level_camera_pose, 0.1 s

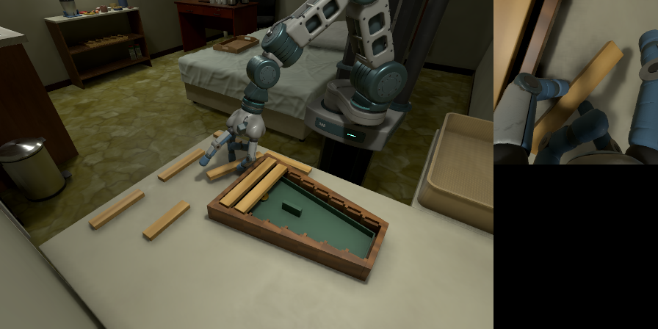R -37 474 605, -29 94 -18, -54 0 84, 24, tips 0 -26 157, 107 0 151, 0 17 158, 23 0 98. Base. Camera 507, -1 63 78, 100 1 0
R491618401471594482446500584024t500500500i500500500m500500500r500500500 B500500500

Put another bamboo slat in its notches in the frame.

R491616401471594483446499584010t500508502i499500500m500505499
